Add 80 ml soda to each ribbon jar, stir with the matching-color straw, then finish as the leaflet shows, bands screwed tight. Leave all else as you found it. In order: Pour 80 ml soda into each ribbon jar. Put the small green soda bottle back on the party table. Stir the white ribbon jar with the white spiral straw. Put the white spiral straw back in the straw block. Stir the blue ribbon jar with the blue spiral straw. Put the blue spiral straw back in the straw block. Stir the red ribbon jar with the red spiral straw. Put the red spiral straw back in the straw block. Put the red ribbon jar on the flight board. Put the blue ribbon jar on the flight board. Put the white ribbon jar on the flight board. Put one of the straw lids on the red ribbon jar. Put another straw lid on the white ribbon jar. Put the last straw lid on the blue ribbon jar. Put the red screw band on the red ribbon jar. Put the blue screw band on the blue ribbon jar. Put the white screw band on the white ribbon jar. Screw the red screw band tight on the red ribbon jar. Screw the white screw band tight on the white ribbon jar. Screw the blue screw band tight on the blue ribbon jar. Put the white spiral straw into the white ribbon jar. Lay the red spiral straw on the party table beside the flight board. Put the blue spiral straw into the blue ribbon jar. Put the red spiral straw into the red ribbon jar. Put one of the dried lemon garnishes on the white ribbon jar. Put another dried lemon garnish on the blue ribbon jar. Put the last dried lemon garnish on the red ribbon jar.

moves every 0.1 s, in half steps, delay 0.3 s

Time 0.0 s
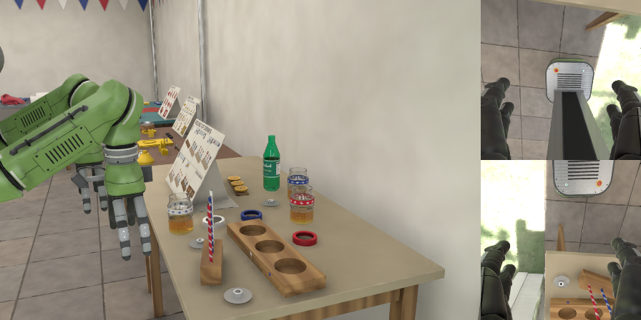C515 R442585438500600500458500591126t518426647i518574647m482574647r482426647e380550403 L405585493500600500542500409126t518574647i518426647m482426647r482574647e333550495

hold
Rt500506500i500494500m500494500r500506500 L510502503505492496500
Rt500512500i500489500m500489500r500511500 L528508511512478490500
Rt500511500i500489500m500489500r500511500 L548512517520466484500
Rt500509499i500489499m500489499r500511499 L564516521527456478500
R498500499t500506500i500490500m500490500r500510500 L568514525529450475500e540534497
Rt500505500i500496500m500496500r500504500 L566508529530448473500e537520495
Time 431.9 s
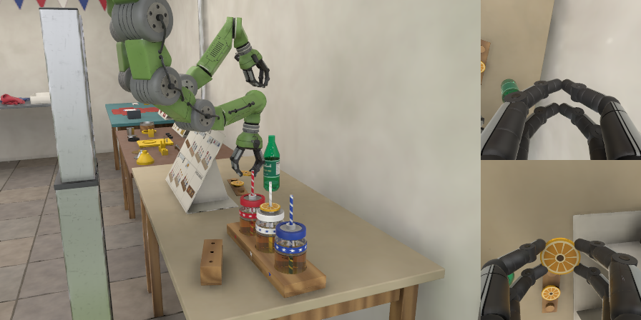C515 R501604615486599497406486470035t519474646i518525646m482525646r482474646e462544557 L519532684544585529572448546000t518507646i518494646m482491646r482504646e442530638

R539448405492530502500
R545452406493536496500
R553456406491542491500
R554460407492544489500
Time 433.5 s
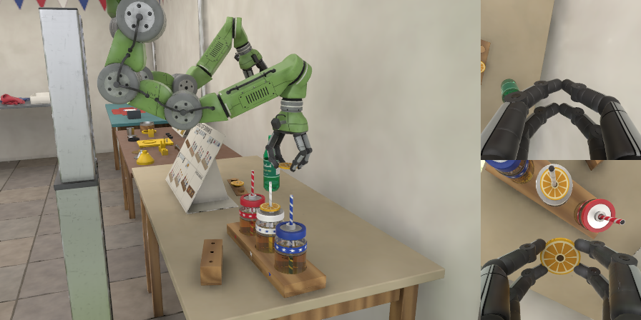C515 R530576529495600499418497558035t519474646i518525646m482525646r482474646e459536525 L519532684544585529572448546000t518507646i518494646m482491646r482504646e442530638

R504492386497520496500
R504492403499518497500
R502494420499514497500
R501494444497510496500
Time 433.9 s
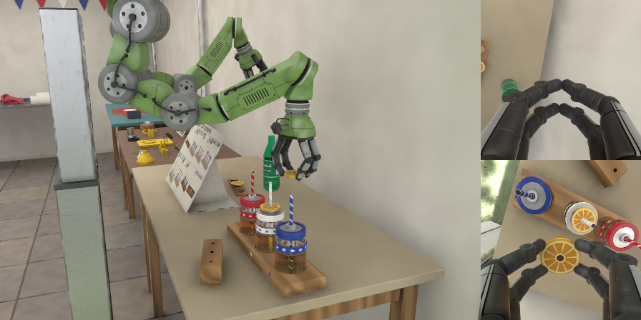C515 R531574504498600500428498570035t519474646i518525646m482525646r482474646e460536518 L519532684544585529572448546000t518507646i518494646m482491646r482504646e442530638

R500496466
R499496486498502499500t499513496i501482495m501482495r501520494
R497498496
hold
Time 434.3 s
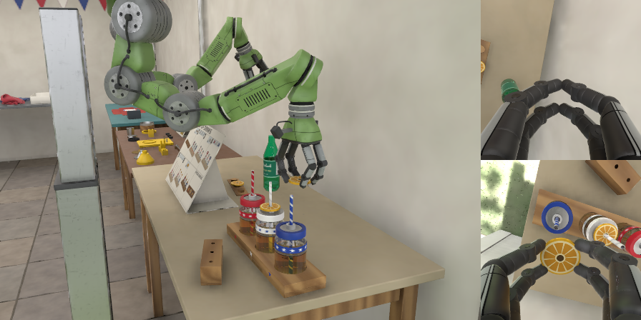C515 R532573489500600501435500576035t519474646i518525646m482525646r482474646e463535513 L519532684544585529572448546000t518507646i518494646m482491646r482504646e442530638

hold
hold
hold
R497498501
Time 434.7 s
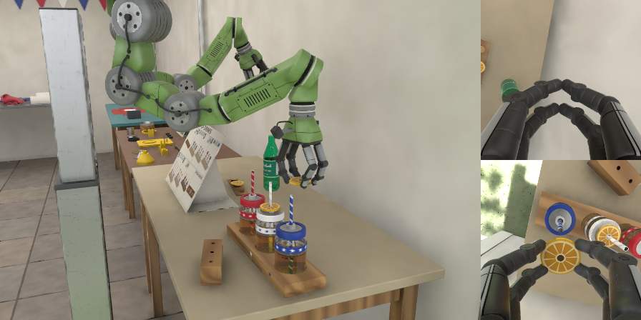C515 R532573488500600500436500576035t519474646i518525646m482525646r482474646e463535512 L519532684544585529572448546000t518507646i518494646m482491646r482504646e442530638

R496498503
hold
hold
Re494458503
Re494458503
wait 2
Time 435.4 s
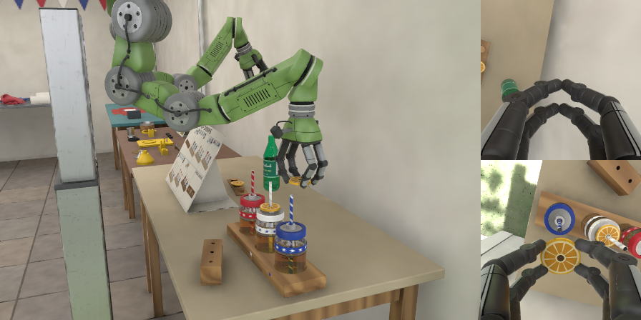C515 R532573488500600500436500576035t519474646i518525646m482525646r482474646e463535513 L519532684544585529572448546000t518507646i518494646m482491646r482504646e442530638

R491504495
R484508487
R476514481e485502499
R473516479e483502498
R477516483e487508500
R485516490e494510499
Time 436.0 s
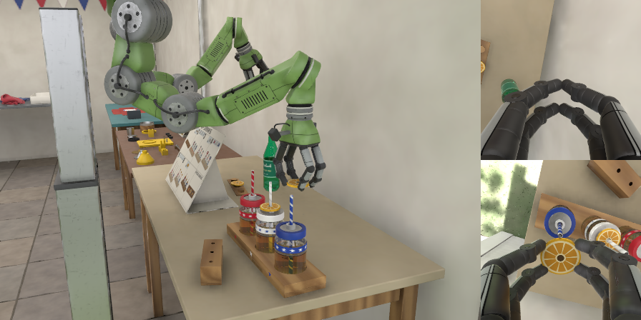C515 R530574486500600500436500576035t519474646i518525646m482525646r482474646e462536513 L519532684544585529572448546000t518507646i518494646m482491646r482504646e442530638

R493512496e497506501
R498506499 Lt500497499
hold
hold
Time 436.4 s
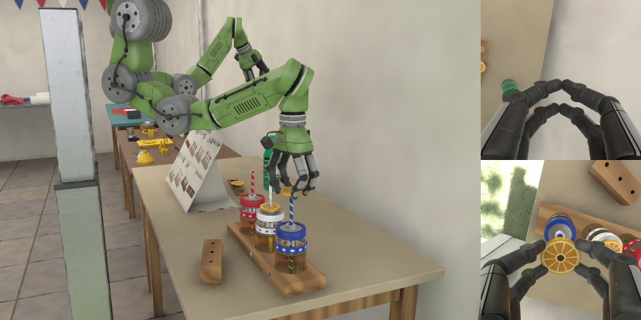C515 R526578483500600500436500577035t519474646i518525646m482525646r482474646e459537513 L519532684544585529572448546000t518507646i518494646m482491646r482504646e442530638

hold
R496500500
hold
Ri501481494m501481494r501519494 Lt500498499
hold
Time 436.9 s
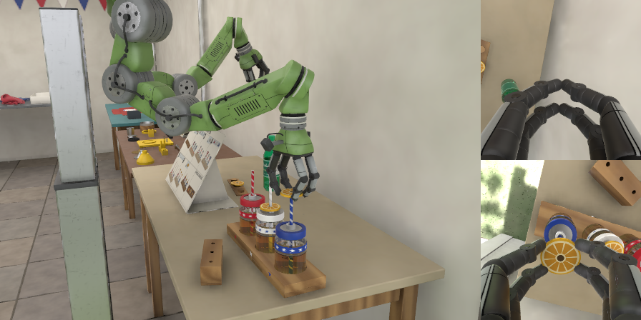C515 R526579483500600500436500576035t519474646i518525646m482525646r482474646e458538513 L519532684544585529572448546000t518507646i518494646m482491646r482504646e442530638

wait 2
R497502501
R497506501
R498506499
R498504499
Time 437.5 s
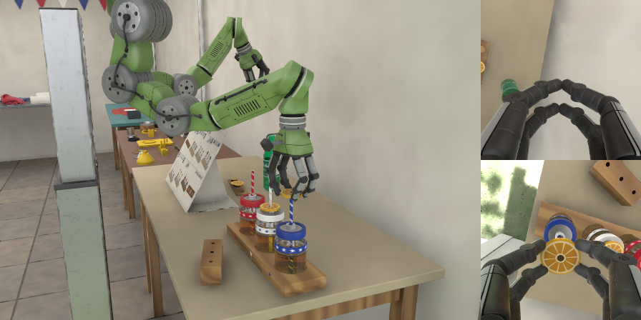C515 R526579483500600500436500576035t519474646i518525646m482525646r482474646e458538513 L519532684544585529572448546000t518507646i518494646m482491646r482504646e442530638

R497504501
hold
hold
hold
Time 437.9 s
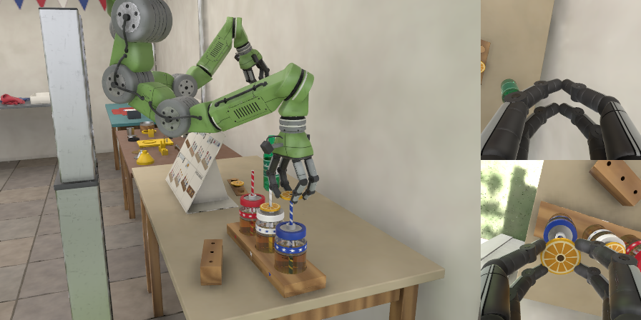C515 R526580483500600500436500577035t519474646i518525646m482525646r482474646e458538513 L519532684544585529572448546000t518507646i518494646m482491646r482504646e442530638

R496512498
R496528498
R498540499
R497548501
R497550501
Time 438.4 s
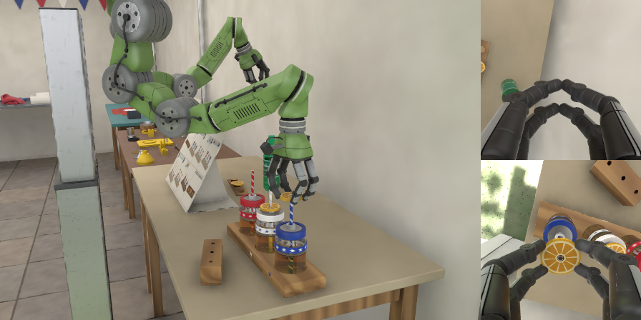C515 R526582483500600500436500576035t519474646i518525646m482525646r482474646e458539513 L519532684544585529572448546000t518507646i518494646m482491646r482504646e442530638

R496546500
R496534498
R498522499
hold
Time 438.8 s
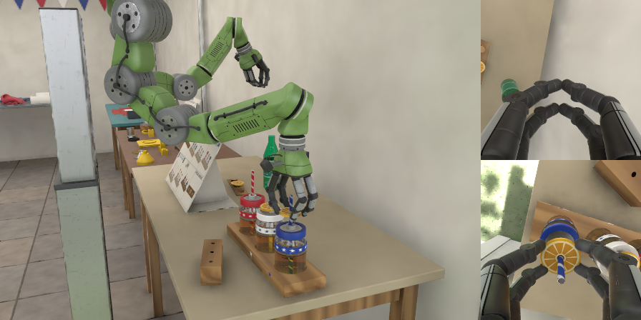C515 R526592483500600500436500576035t519474646i518525646m482525646r482474646e457544513 L519532684544585529572448546000t518507646i518494646m482491646r482504646e442530638

R497502501
hold
hold
Rt499510497i501486496m501486496r501514496
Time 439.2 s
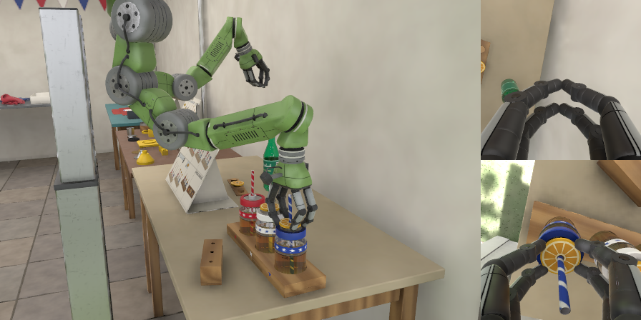C515 R526598483500600500436500576035t519474646i518525646m482525646r482474646e456547514 L519532684544585529572448546000t518507646i518494646m482491646r482504646e442530638

Rt500503499i500495499m500495499r500505499
Rt500499500i500501500m500501500r500499500
Rt500499500i500501500m500501500r500499500
Rt500498500i500502500m500502500r500499500
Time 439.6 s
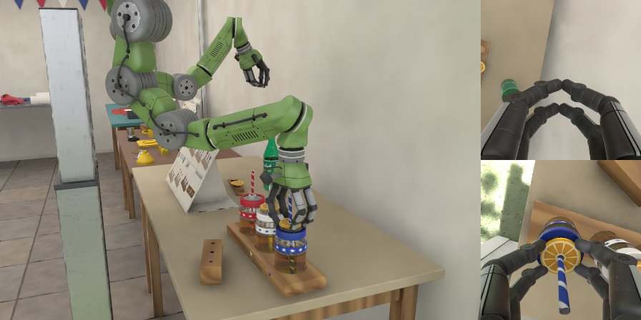C515 R526598483500600500436500576036t519474646i518525646m482525646r482474646e456547514 L519532684544585529572448546000t518507646i518494646m482491646r482504646e442530638

Rt500498500i500502500m500502500r500498500
Rt500494500i500506500m500507500r500494500
Rt500489500i500512500m500512500r500488500
hold
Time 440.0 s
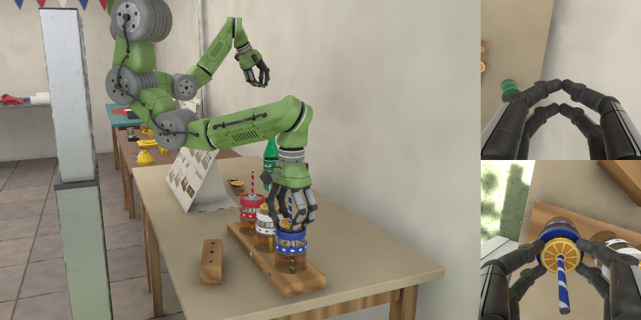C515 R526598483500600500436500576040t519472646i518528646m482527647r482472646e456547514 L519532684544585529572448546000t518507646i518494646m482491646r482504646e442530638

hold
Ri500503500
hold
hold
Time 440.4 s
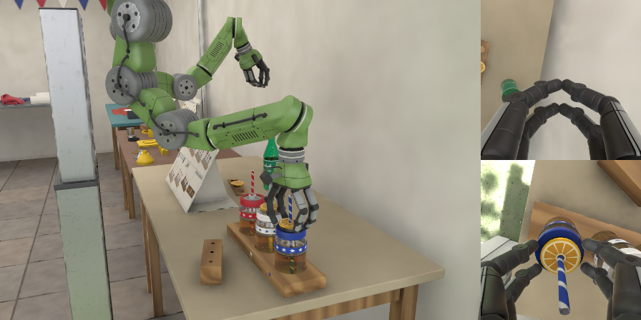C515 R526598483500600500436500576059t519462646i518537647m482537647r482463647e456547514 L519532684544585529572448546000t518507646i518494646m482491646r482504646e442530638

hold
R497496501
R497478501
R498456499
R499434502
R501422507500496500500
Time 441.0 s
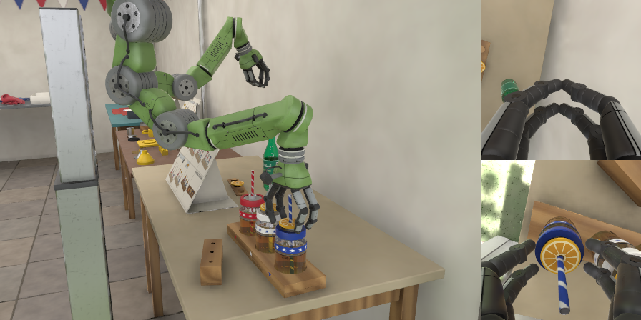C515 R526598483500600500436500576064t519460646i518540647m482540646r482460646e456547514 L519532684544585529572448546000t518507646i518494646m482491646r482504646e442530638

R506428523500488500500
R511440542501478498500
R521456568501464498500
R526468587499454497500
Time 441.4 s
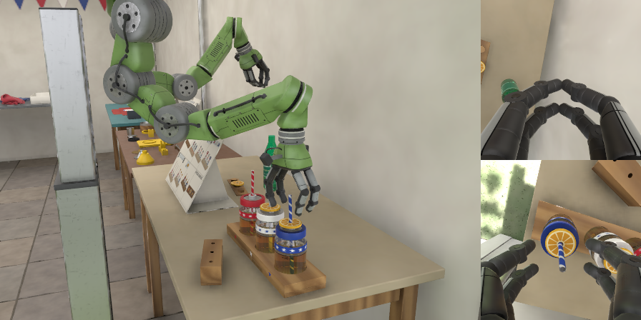C515 R526585483501600500435501576064t519460646i518540647m482540646r482460646e457542513 L519532684544585529572448546000t518507646i518494646m482491646r482504646e442530638

R527478598500448496500
R522484603500448496500
R511492603500454496500
R499500599501462498500
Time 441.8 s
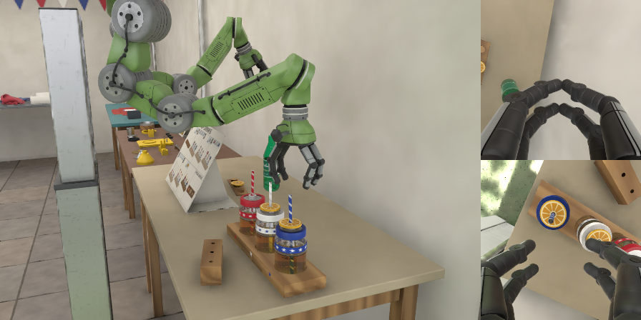C515 R531575497502600499418502557064t519460646i518540647m482540646r482460646e458536516 L519532684544585529572448546000t518507646i518494646m482491646r482504646e442530638

R487510597502470501500
R474516595501476503500
R460524592499484506500
R449530591501492507500
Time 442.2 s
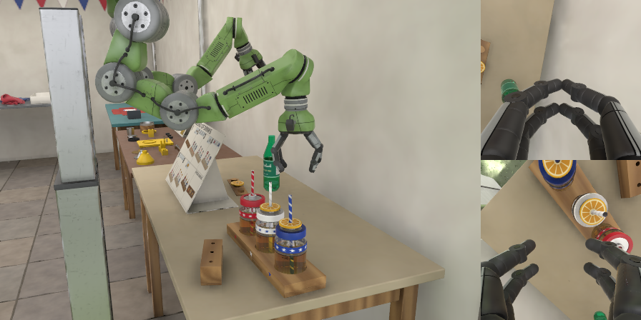C515 R534573519505600500403505526064t519460646i518540647m482540646r482460646e458536522 L519532684543585529572448546000t518507646i518494646m482491646r482504646e442530638

R445536591500496509500
R443538590500496509500
R442536587500496509500
R442536587500496509500
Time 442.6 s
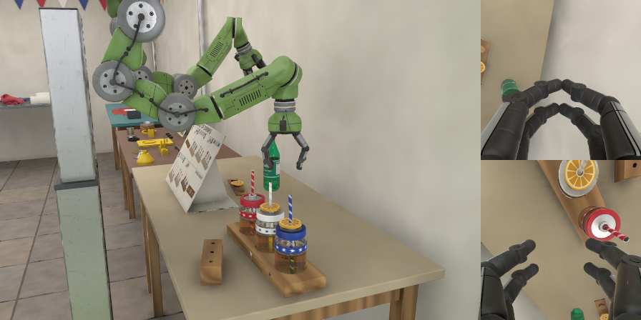C515 R527578540501600499401501513064t519460646i518540647m482540646r482460646e453538526 L519532684543585529572448546000t518507646i518494646m482491646r482504646e442530638

R446536589501496507500
R451538592502496505500
R461538595503492499500
R473538597505488496500
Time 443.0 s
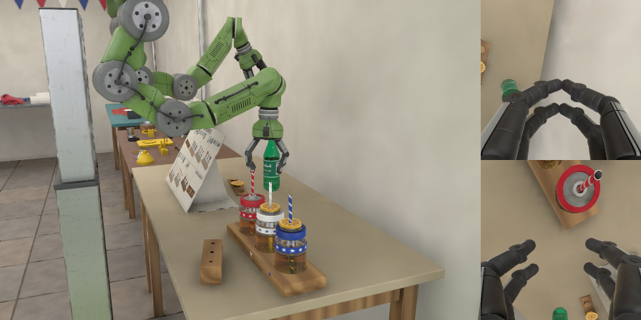C515 R514586560495600497401495510064t519460646i518540647m482540646r482460646e450542529 L519532684544585529572448546000t518507646i518494646m482491646r482504646e442530638

R483534591506488492500
R487530579506488492500
R492522557506490492500
R495512534
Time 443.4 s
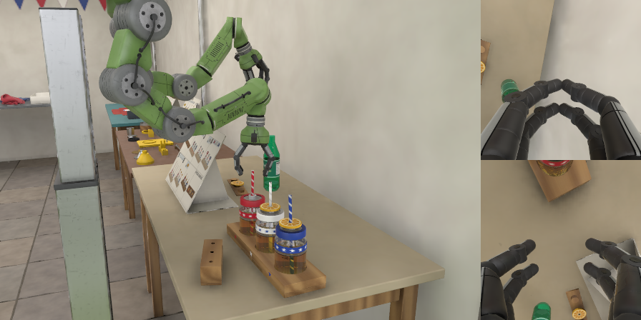C515 R506595581495600497400495503064t519460646i518540647m482540646r482460646e451547534 L519532684544585529572448546000t518507646i518494646m482491646r482504646e442530638

R500504513504498497500
hold
R499498497
hold
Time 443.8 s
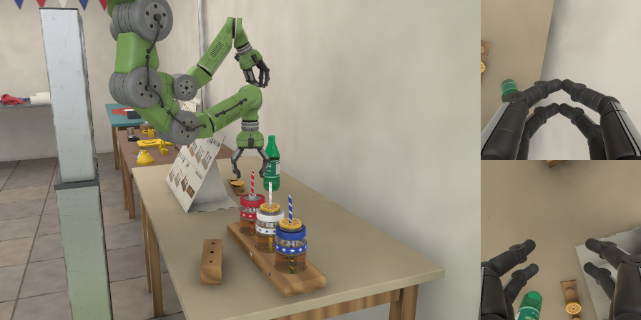C515 R504600594499600499400499496064t519460646i518540647m482540646r482460646e452550539 L519532685544585529572448546000t518507646i518494646m482491646r482504646e442530638

hold
hold
hold
R500498496
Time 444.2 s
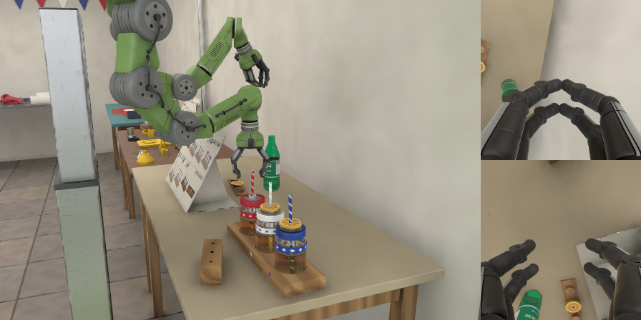C515 R504600595500600500400500496064t519460646i518540647m482540646r482460646e452550539 L519532685544585529572448546000t518507646i518494646m482491646r482504646e442530638

hold
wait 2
B501504500
B503514500
R499500502 B505527499
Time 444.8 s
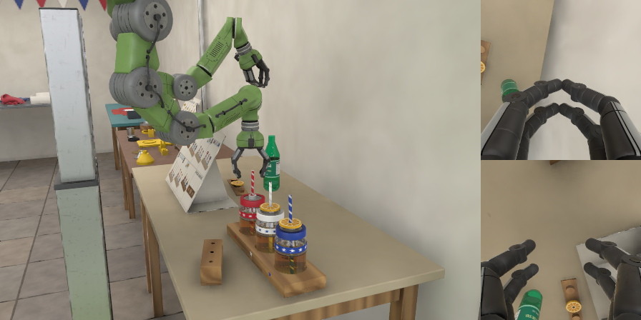C515 R505600594500600500400500496064t519460646i518540647m482540646r482460646e452550539 L519532685544585529572448546000t518507646i518494646m482491646r482504646e442530638

B506536499
B506536500
B505528500
B502514500
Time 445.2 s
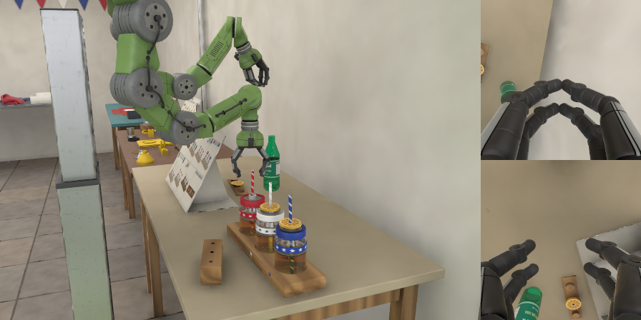C515 R504600598500600501400500496064t519460646i518540647m482540646r482460646e451550545 L518531688543585530572447546000t518507646i518494646m482491646r482504646e441530644

hold
hold
hold
hold
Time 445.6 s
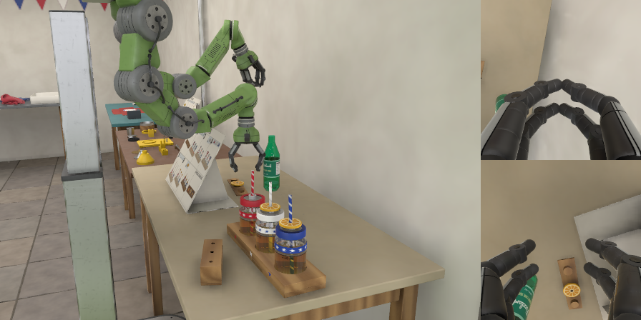C515 R501601615500600499400500496064t519460646i518540647m482540646r482460646e449550557 L515533706544586528572448547000t518507646i518494646m482491646r482504646e439530655

hold
hold
hold
hold
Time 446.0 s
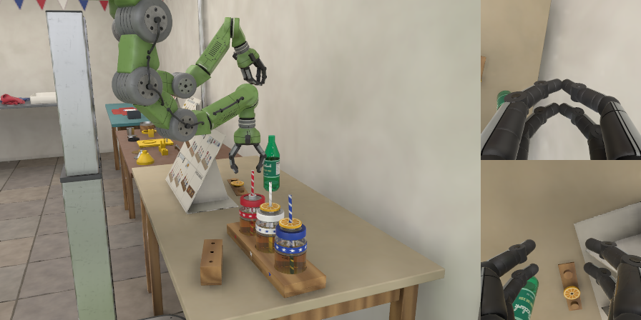C515 R502600609500600501400500496064t519460646i518540647m482540646r482460646e449550556 L516531699544585529572447546000t518507646i518494646m482491646r482504646e440530655

hold
R494504515500494500500
R488510548500488500500
R484514577500482500500
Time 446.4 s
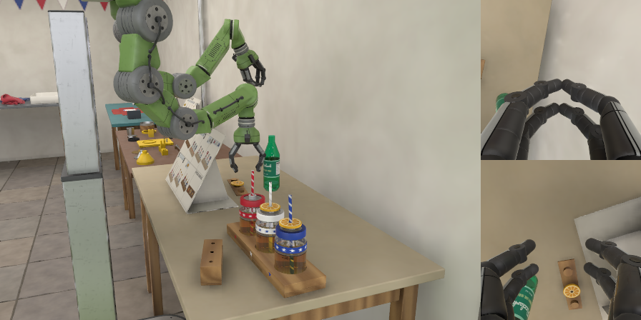C515 R502600613500600500400500496064t519460646i518540647m482540646r482460646e449550556 L516532703544585528572448546000t518507646i518494646m482491646r482504646e439530655

R482518597501478498500
R478520604501476498500
R477520603502476501500
R477518599503476499500
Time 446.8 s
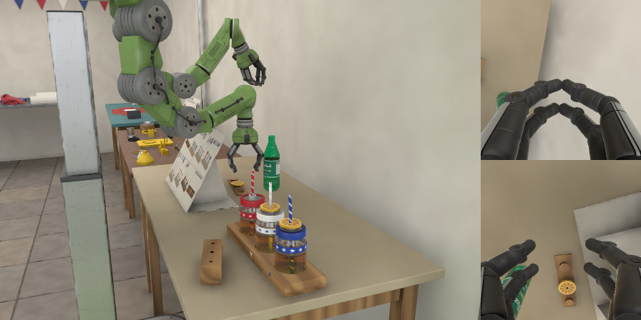C515 R500602621500600499401500488064t519460646i518540647m482540646r482460646e452549562 L516531701544585529572448546000t518507646i518494646m482491646r482504646e440530655

R478516592503478499500
R483514579504480500500
R486510565504484500500
R490508544503490499500
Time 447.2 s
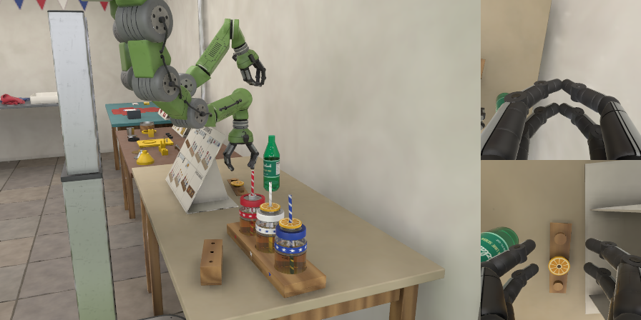C515 R496607644500600498405499470064t519460646i518540647m482540646r482460646e456545578 L516532702544585529572448546000t518507646i518494646m482491646r482504646e439530655

R493504526503494499500
R495500509
hold
hold
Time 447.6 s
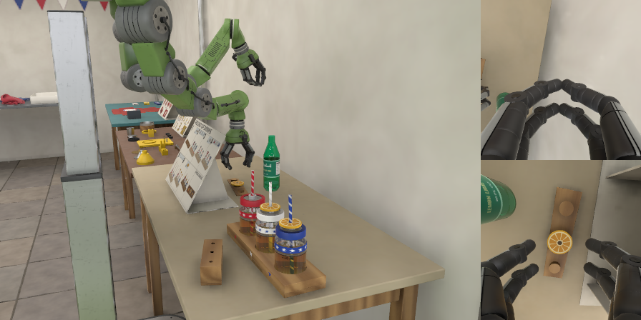C515 R493610659500600499409499459064t519460646i518540647m482540646r482460646e459538590 L516532702544585529572448546000t518507646i518494646m482491646r482504646e439530655

hold
R501514498
R501530498
R499544497
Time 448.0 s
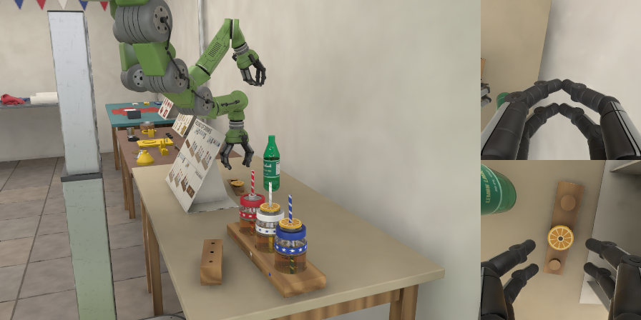C515 R492610660500600500409500458064t519460646i518540647m482540646r482460646e459538591 L516532702544585529572448546000t518507646i518494646m482491646r482504646e439530655

R500548496
R500538496
R497522496
R497510496
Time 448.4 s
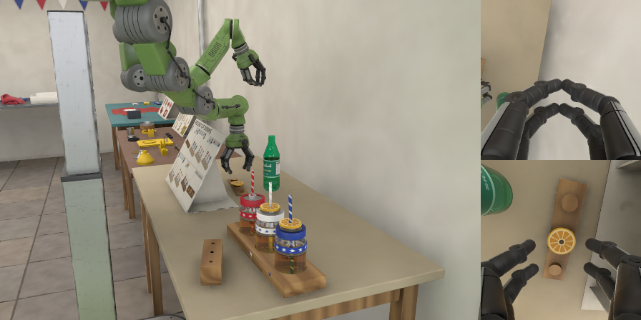C515 R493617660500600500409499458064t519460646i518540647m482540646r482460646e459537592 L516532702544585529572448546000t518507646i518494646m482491646r482504646e439530655

hold
hold
R499512497t500503500i500497500m500497500r500503500
R499524497t500505500i500495500m500495500r500505500
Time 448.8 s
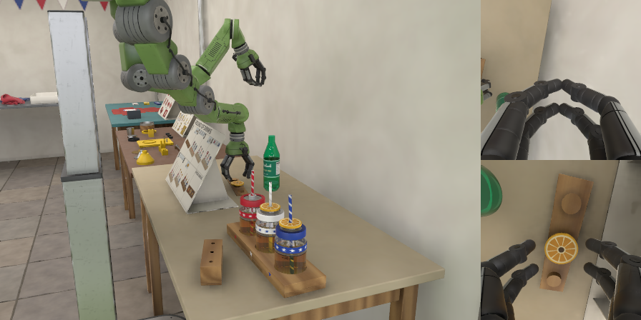C515 R493623660500600500409500458064t519460646i518540647m482540646r482460646e460537594 L516532702544585529572448546000t518507646i518494646m482491646r482504646e439530655

R499528497
R498524499t500504500i500495500m500495500r500505500
R499514497t500504500i500495500m500495500r500505500
Rt500504500i500495500m500495500r500505500
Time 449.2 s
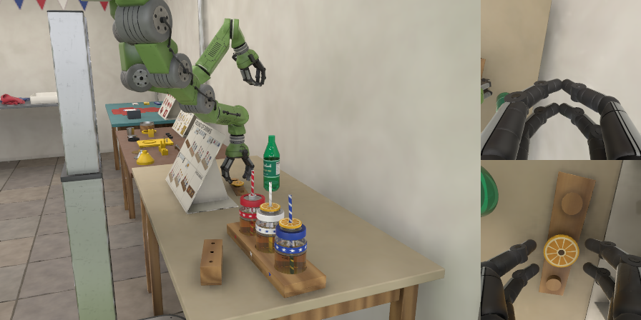C515 R493626660500600500409500458059t519463646i518538647m482538647r482462646e461536595 L516532702544585529572448546000t518507646i518494646m482491646r482504646e439530655

Rt500504500i500495500m500495500r500505500
Rt500504500i500495500m500495500r500505500
Rt500504500i500495500m500495500r500505500
Rt500504500i500495500m500495500r500505500
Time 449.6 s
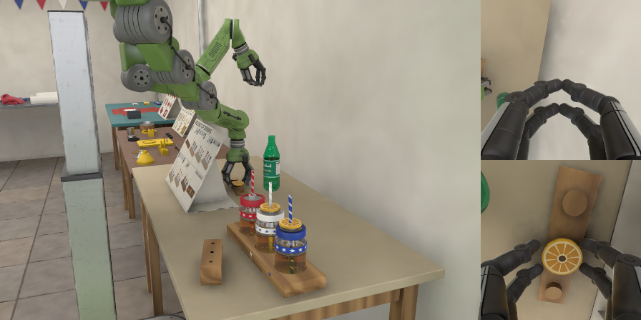C515 R493630660500600500409499458049t519468646i518532647m482532647r482468647e462534597 L516532702544585529572448546000t518507646i518494646m482491646r482504646e439530655

Rt500504500i500495500m500495500r500505500
Rt499500500i500498499m500498499r500502499
Rt500505499i500491498m500491498r500509498
Rt500510497i500483495m500483495r500516495
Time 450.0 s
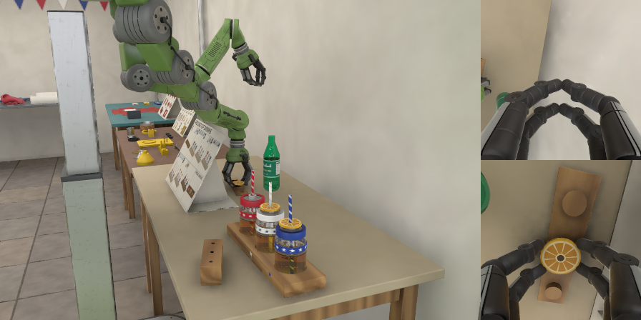C515 R493629660500600500409500458040t519472646i518527647m482527647r482472647e462534597 L516532702544585529572448546000t518507646i518494646m482491646r482504646e439530655

Rt500514496i500479493m500480493r500521493
hold
Ri500481494m500482494
Ri500482494
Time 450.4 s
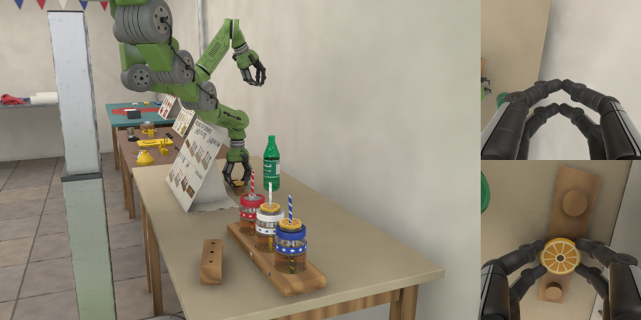C515 R493629660500600500409500458037t519473646i518526646m482525646r482473646e462534597 L516532702544585529572448546000t518507646i518494646m482491646r482504646e439530655

hold
R497494496
R500474491498502499500
R504454480495506502500
R512448448487516507500
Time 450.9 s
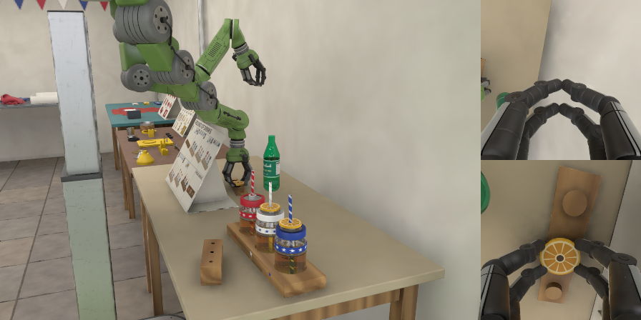C515 R493629660500600500409500458035t519473646i518525646m482524646r482474646e462534597 L516532702544585529572448546000t518507646i518494646m482491646r482504646e439530655

R520450416480526512500
R524454400475530516500
R526454396473532517500 L499498497
R528454397472532514500
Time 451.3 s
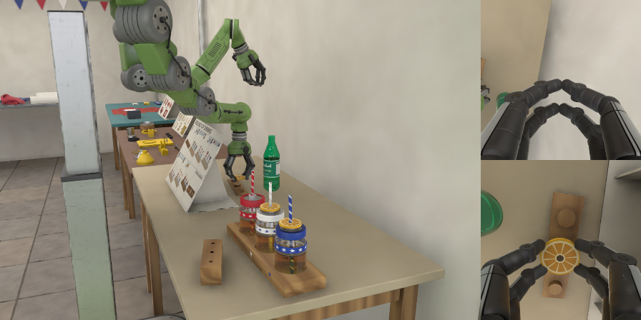C515 R495620653497600494406495466035t519473646i518525646m482524646r482474646e461538592 L516532702544585529572448546000t518507646i518494646m482491646r482504646e439530655

R527454399472532514500
R525454398471532516500
R525454398471532516500
R527456399472532514500
